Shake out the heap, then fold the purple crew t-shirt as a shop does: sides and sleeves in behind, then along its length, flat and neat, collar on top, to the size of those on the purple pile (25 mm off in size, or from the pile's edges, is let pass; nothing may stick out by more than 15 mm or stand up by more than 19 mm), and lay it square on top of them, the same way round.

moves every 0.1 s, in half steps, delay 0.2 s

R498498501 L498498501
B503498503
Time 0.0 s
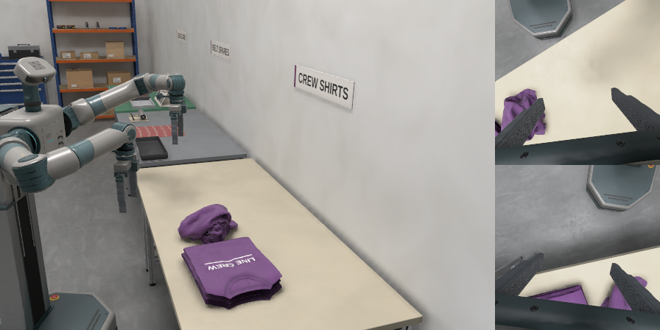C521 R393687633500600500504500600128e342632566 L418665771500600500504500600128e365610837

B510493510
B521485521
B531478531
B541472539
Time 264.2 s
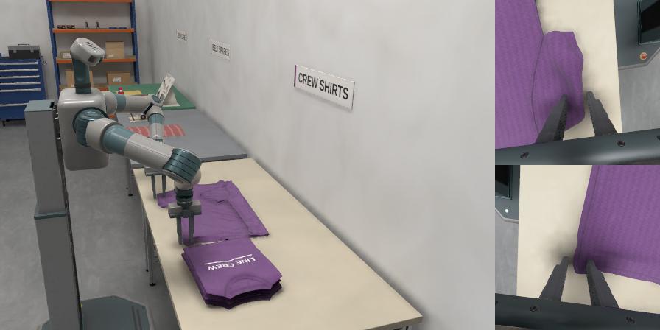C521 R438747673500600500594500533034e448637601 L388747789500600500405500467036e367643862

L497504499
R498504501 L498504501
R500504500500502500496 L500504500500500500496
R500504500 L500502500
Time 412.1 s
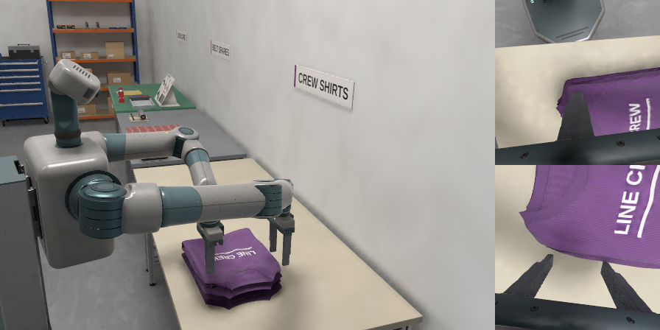C521 R532730617500600499461501592092e512637537 L472721576500600500460500592000e441632652

R507474517
R504474519
R498476522
R496476521
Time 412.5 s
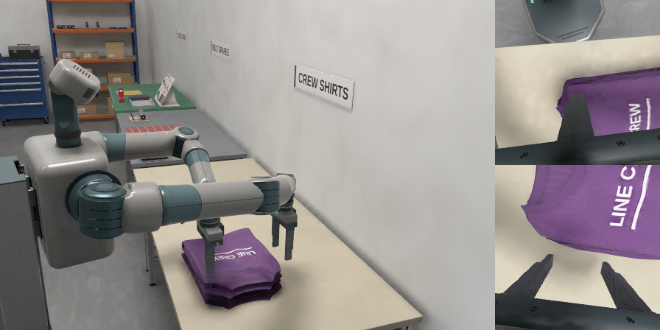C521 R534726620500600499461501592092e510636540 L472721576500600500460500592000e441632652

R494476522
R496474521
R494476522
R496476518
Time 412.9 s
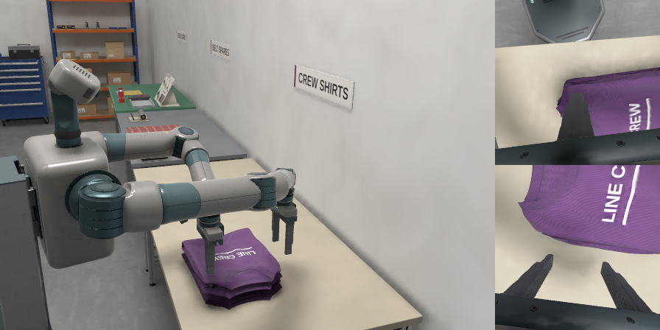C521 R534722623500600499460501592092e508635544 L472721576500600500460500592000e441632652

R494480515
R497484511
R497490506
hold
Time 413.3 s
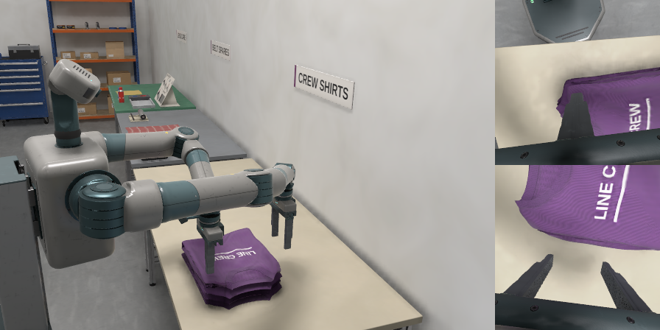C521 R533719627500600499460501592092e506633548 L472721576500600500460500592000e441632652

R497496499
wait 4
R498498497
hold
hold
R494498497
R487500498
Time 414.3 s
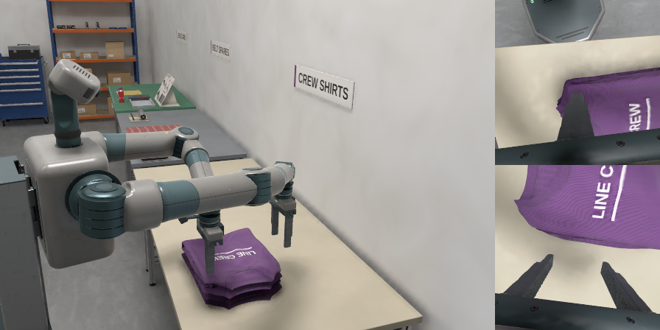C521 R533718627500600499461501592092e505633549 L472721576500600500460500592000e441632652

R478502498
R474502498
R468504500
R466504501
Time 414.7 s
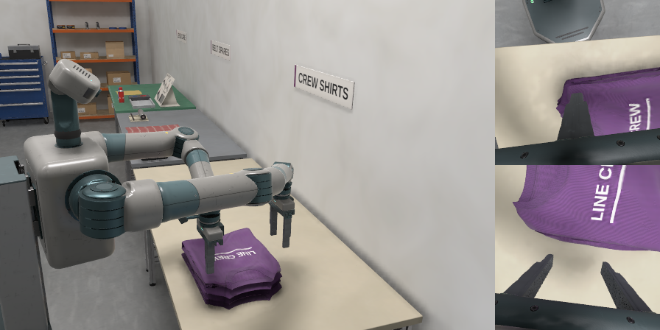C521 R531719628500600499461501592092e505633548 L472721576500600500460500592000e441632652

R463506500
R463506500
R463506500
R464506502503500501500
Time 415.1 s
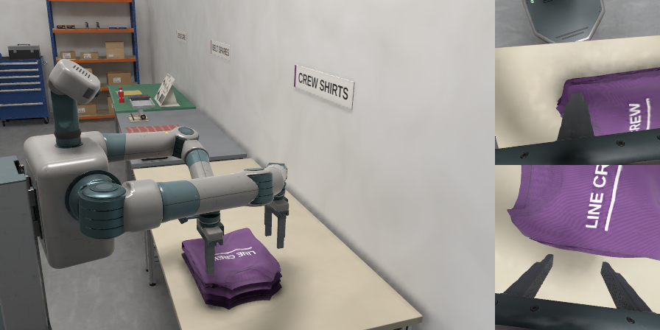C521 R526720628501600499461501592092e506633547 L472721576500600500460500592000e441632652

R464506502
R464506502
R463506503
R464506502
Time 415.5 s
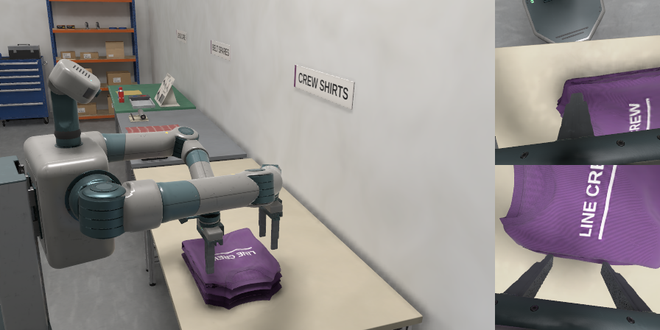C521 R521721628500600500461500592092e507633546 L472721576500600500460500592000e441632652

R464508502
R466510501
R470516500
R472520499
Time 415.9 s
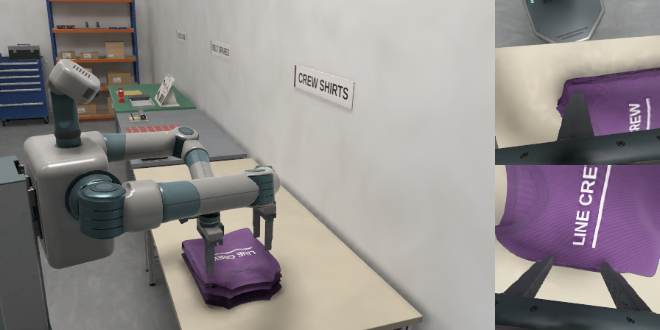C521 R515723629500600500461500592092e507633546 L472721576500600500460500592000e441632652

R477524499
R481526499
R487528498
R492528498
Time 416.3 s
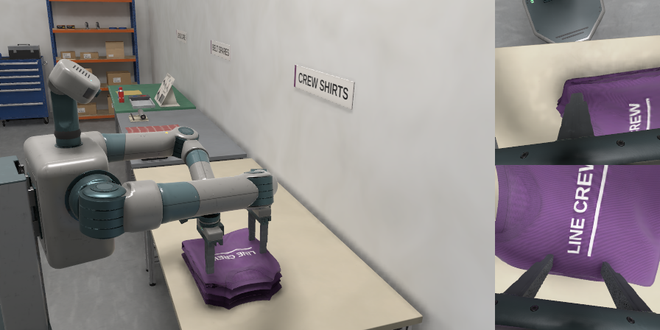C521 R511726629500600500461500592092e506635547 L472721576500600500460500592000e441632652

R495524498
R497516499
R497510499
hold
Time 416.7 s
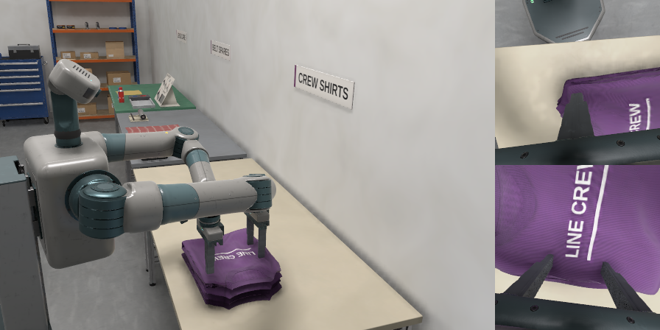C521 R510731629500600500461500592092e505638547 L472721576500600500460500592000e441632652

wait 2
R499500498
R500500500
R503500501
R505500502
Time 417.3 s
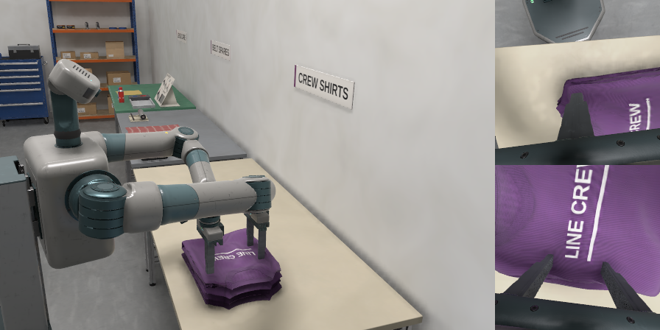C521 R510732629500600500461500592092e505639548 L472721576500600500460500592000e441632652

R505500502
R508500502
R508500502
R508500502
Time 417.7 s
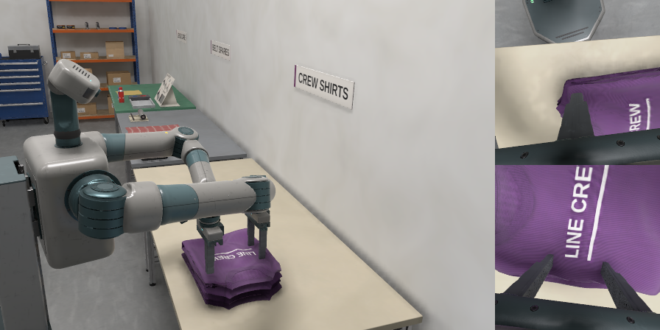C521 R511732630500600500461500592092e504639548 L472721576500600500460500592000e441632652

R506500503
R505500502
hold
hold
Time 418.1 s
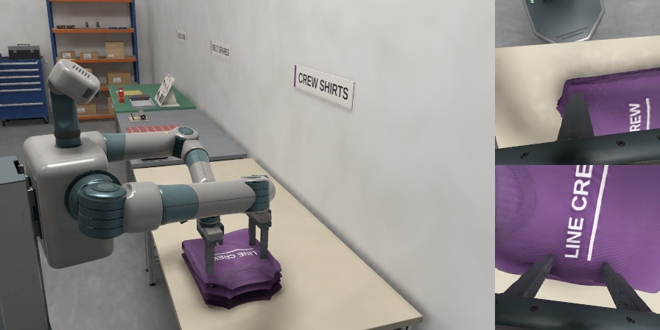C521 R512732630500600500461500592092e504639549 L472721576500600500460500592000e441632652

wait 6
R502500499
R505500502
R508500502
R509498504499500498500
R509498504
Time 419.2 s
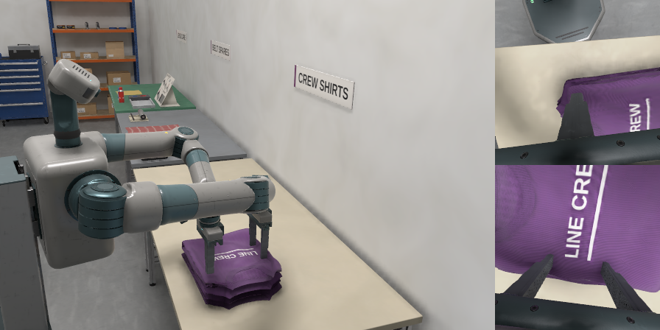C521 R513732631500600500461500592092e504639549 L472721576500600500460500592000e441632652

hold
R504500500
hold
hold
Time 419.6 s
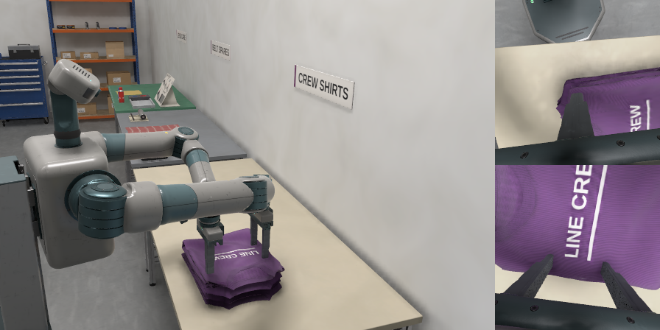C521 R514732632500600500461500592092e502640550 L472721576500600500460500592000e441632652

R503492498 L499494503
R503484498 L498486505
R503474498 L500478512
R503466498500500500503 L500470516500500500510e490474515
R506462499 L500466521
R509458500500498500504 L500464525500500500523
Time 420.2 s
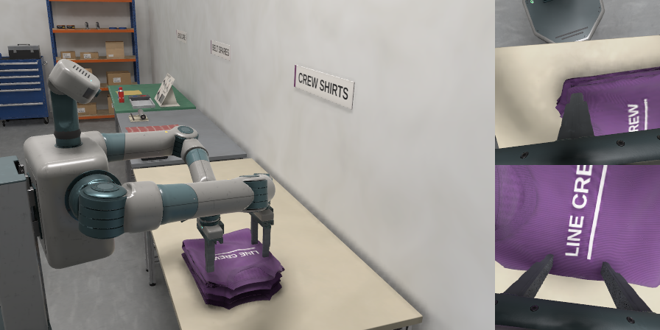C521 R514730632500600500461500592092e503639550 L472720577500600500460500592000e440631652

R512460500 L498466529
R514460501502500499505 L497466531500500500516
R514462501 L498466533
R516462500500500500504 L498466533500500500516
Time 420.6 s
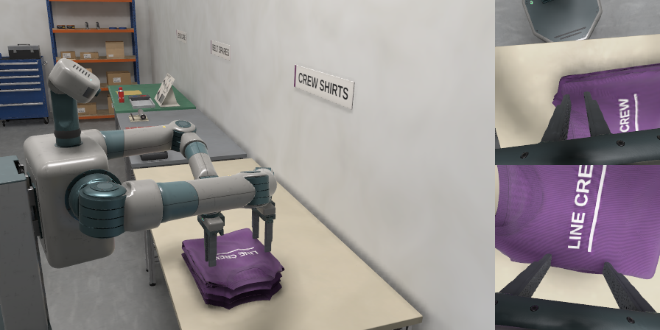C521 R516724632500600500460500592099e504635550 L472714581500600500460500592026e438626656

R514462501 L498468533
R516462500500500500505 L496468534502500499517
R514462501 L496468534
R516464500500500500504 L498468533500500500516
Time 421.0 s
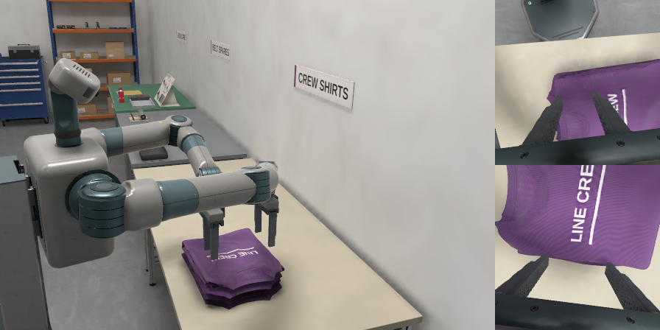C521 R519718632500600500460500592108e504632550 L472709587500600499460500592058e434623660

R516462500 L497468531500500500500
R516462500500500500505 L498468533500500500516
R516462500 L498466533
R516464500500500500504 L498468533500500500514
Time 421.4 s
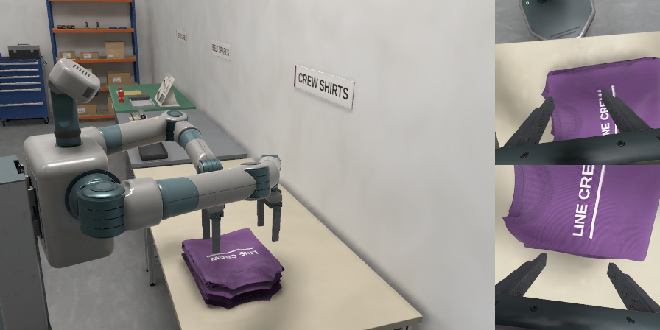C521 R521713633500600500460500592117e504629550 L472704592500600500460500592091e430619664

R514466501 L497468531
R513466499 L496472530500500500507
R511472499 L497476524
R509476500 L498480517
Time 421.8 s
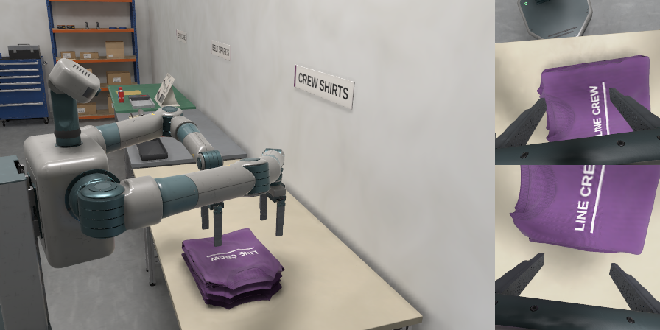C521 R524707633500600500460500592126e503626551 L471699598500600499460501592121e425616668

L499488510
hold
hold
hold
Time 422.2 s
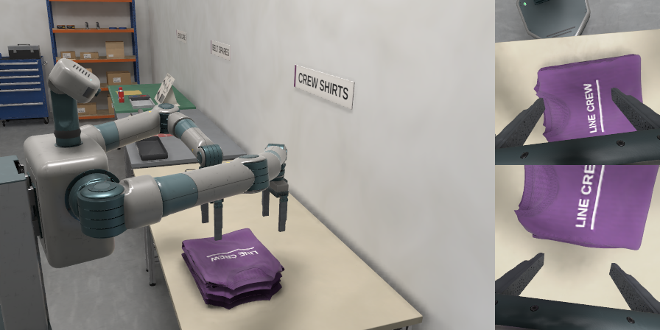C521 R526703634500600500460500592126e503625552 L471696602501600499460501592128e422614670

hold
R501502493 L499502489500500500491
R501508490 L499508482501500502475
R506518485 L499518473
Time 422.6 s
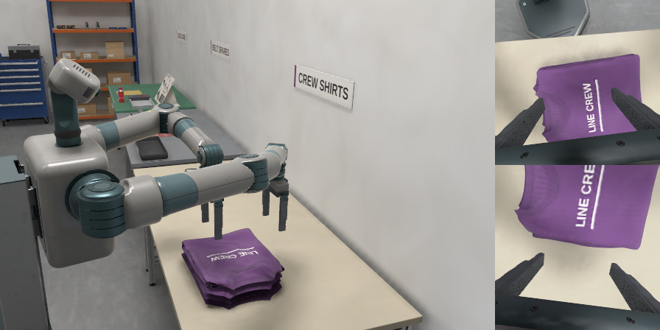C521 R526703634500600500460500592126e503624552 L471696602500600499460501592125e422614670

R507524484 L499524466501500502481
R511530483 L500530459e530516476
R513532482 L500532454502500499481
R513534479 L499534453
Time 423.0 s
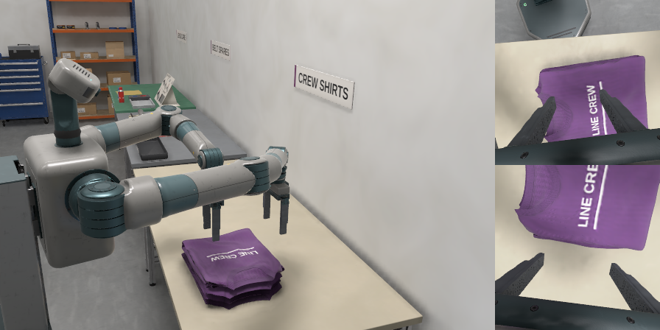C521 R527706632500600500460500592126e503626551 L471699598499600500460500592084e425615668

R513534479 L499534453502500499480
R512534480 L499534453500500500500
R511534483502502499500 L499536453500500500481
R512534480 L499536453
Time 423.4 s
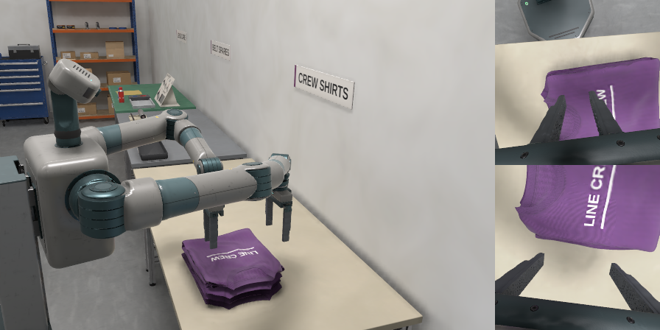C521 R530712630500600500460500592126e505629549 L471705591500600501460499592045e431618663

R512534480 L499536453500500500483
R512534480 L499534453
R510536481 L500534454500500500492
R508538482 L501536461
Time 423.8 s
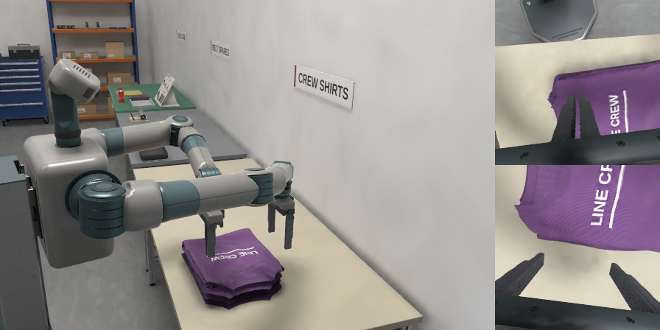C521 R532718627500600500461500592126e506632547 L472711584499600501460499592008e436623658

R506544483 L500538468
R504548486 L498540476
R500550488 L498542480
R496548489 L497542483
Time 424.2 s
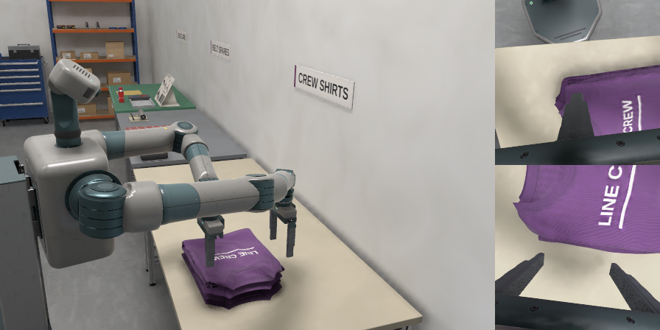C521 R534725624500600500461500592126e507636545 L472717578499600501460499592000e440627653

R491544489 L499538487
R487532489 L500534491
R484520488 L499528494
hold
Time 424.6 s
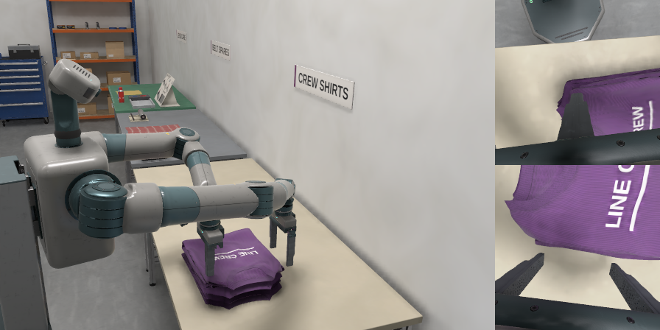C521 R533733623500600500461500592126e506641545 L472724575499600501460499592000e442633650

R492502493 L498508497
hold
R496498497
hold
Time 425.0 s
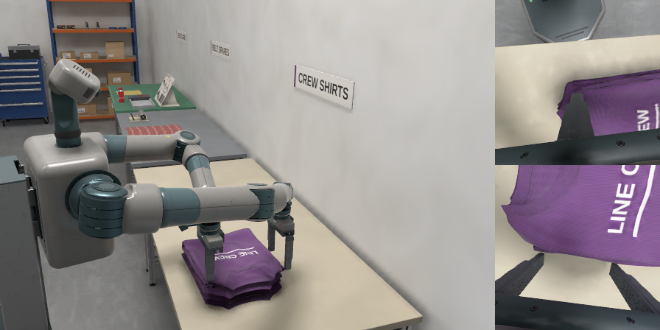C521 R532735622500600500461500592126e507642543 L472727575499600501460499592000e442635650

hold
hold
L497498499
R498496501
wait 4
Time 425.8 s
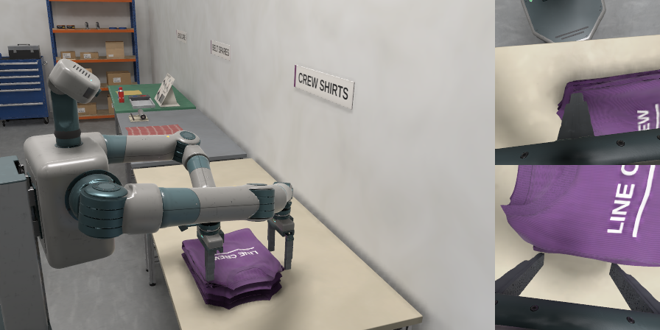C521 R532735622500600500461500592126e507642544 L472727575499600501460499592000e442636650

R496498497 L499500498
R495498496 L499504498
R493498495 L499508498
R490498494 L497512499499500498500
R487498493 L499512498
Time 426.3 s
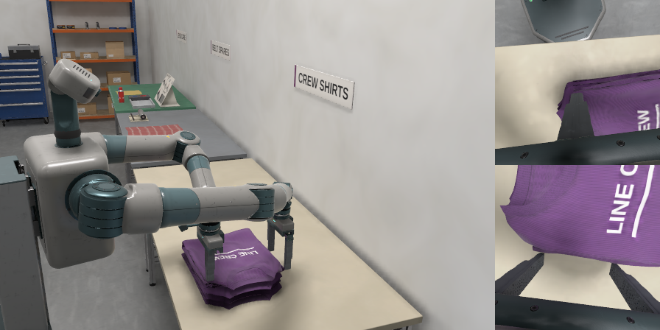C521 R532735622500600500461500592126e507642544 L472727575499600501460499592000e442636650

R484496493 L497512499
R484496493 L498512497
R484494493498498501500 L498512497
R486494492 L498512497
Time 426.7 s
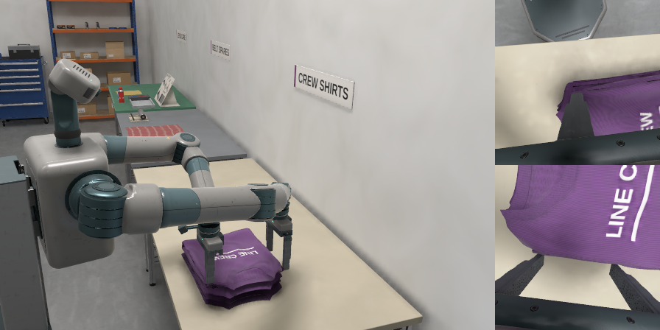C521 R530735621500600501461500592126e508642542 L472729575500600500460500592000e442637650

R484492493 L499510498
R483492491500500500500 L499508498
R484492493 L499506498
R487492493
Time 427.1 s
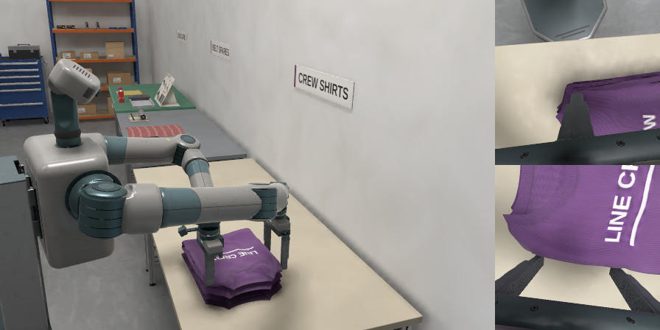C521 R528734620500600500460500592126e509641541 L472731574500600500460500592000e442639649

R490494494
L497502499
hold
hold
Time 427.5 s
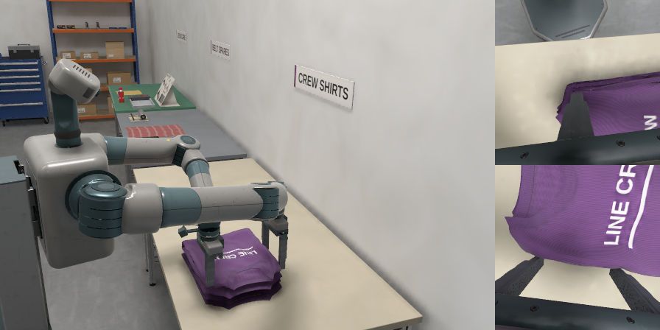C521 R526733620500600500460500592126e510640540 L472732574500600500460500592000e442639649

hold
R500494500 L497492499
R504492503 L497480499
R510486506 L497466502
R516484507 L496456505
R517480511 L490452515
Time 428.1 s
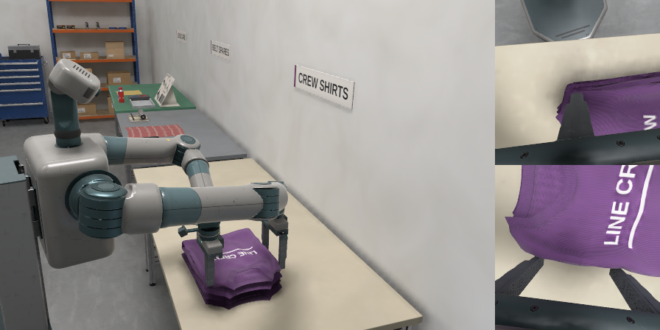C521 R526733620500600500460500592126e510640540 L472731574500600500460500592000e442639649

R517476511 L485454527500502500500e481462531
R515474515 L483458539e473464538
R514472513 L480462546e467464544
R512474514 L478466551
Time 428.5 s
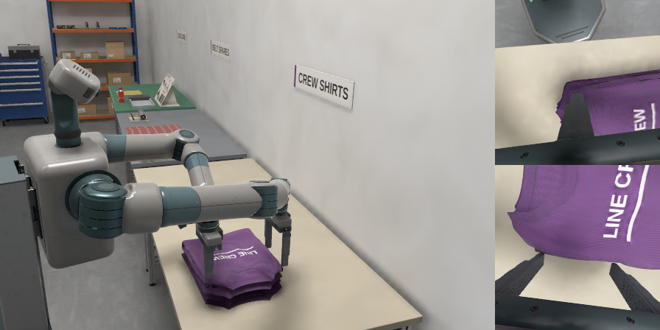C521 R529731621500600500460500592126e509639542 L471724576500600500460500592000e440634652

R510474513 L476470552
R504474511 L476478555
R501474511 L474486556
R496476509 L472494557
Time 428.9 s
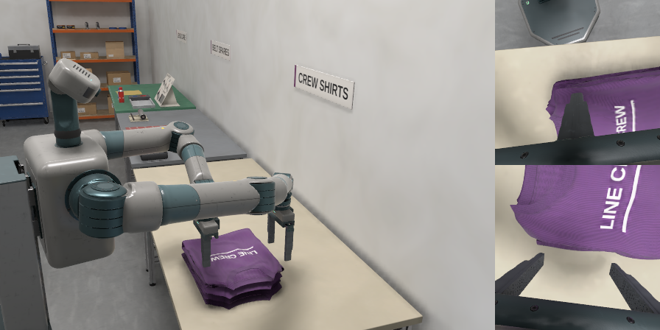C521 R532727624500600500460500592126e507638545 L468719584501600500461500592000e435628659

R494476510 L473498558
R494476510 L473500558
R494476510 L473500558
R491478509 L473500558
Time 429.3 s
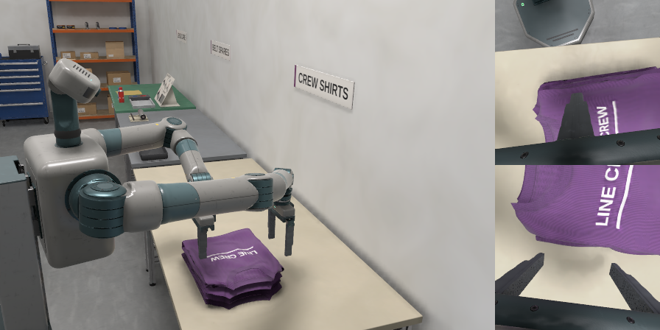C521 R532723626500600500460500592126e506636547 L464717594500600500461500592000e427627667

R491478509 L473500558
R491478509 L475500558
R493476508 L475500558
R491476509 L475500558
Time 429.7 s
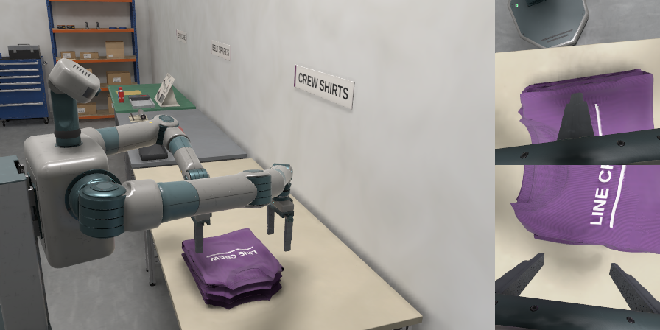C521 R531720628500600500460500592126e505634548 L460717604500600500461500592000e418626674

R491476509 L473500558e444492531
R491476509 L473500558e445490528
R493476508 L473500558
R493476508 L473500558
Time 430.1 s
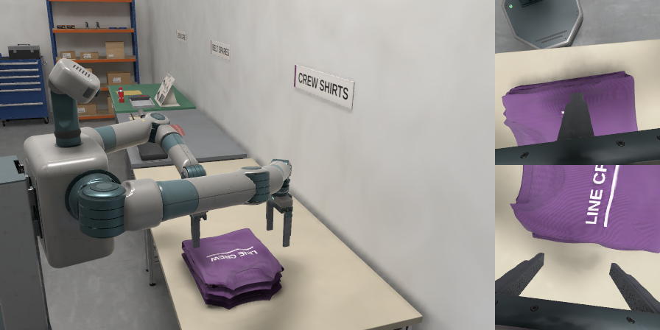C521 R530716630500600500460500592126e504632550 L456718614500600500461500592000e408625680

R493478508 L475500558
R493478508 L475500558
R493478508 L475500558
R492478507 L476500555
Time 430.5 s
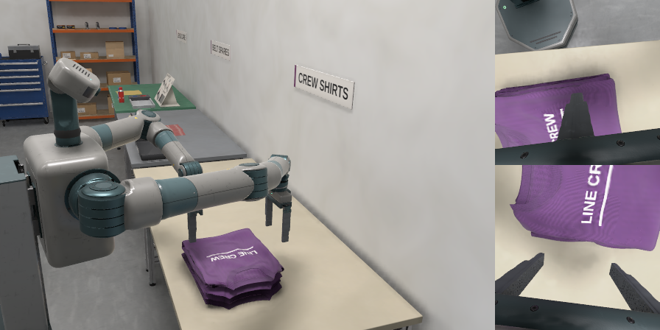C521 R529713632500600500460500592126e502631552 L451718623500600500461500592000e398624684

R494478506 L478500551
R495482503 L479498541
R497484502 L484498532
L490498519
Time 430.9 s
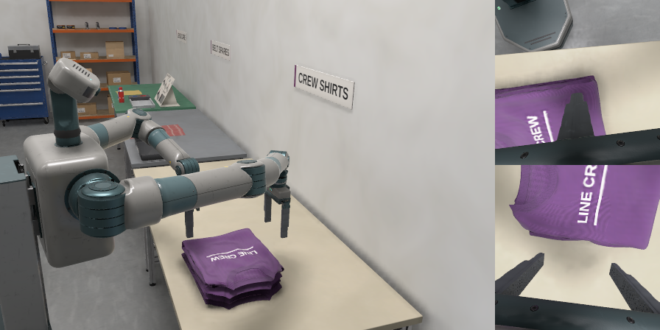C521 R528710634500600500460500592126e501629554 L448718633500600500461500592000e389624688

hold
hold
hold
hold
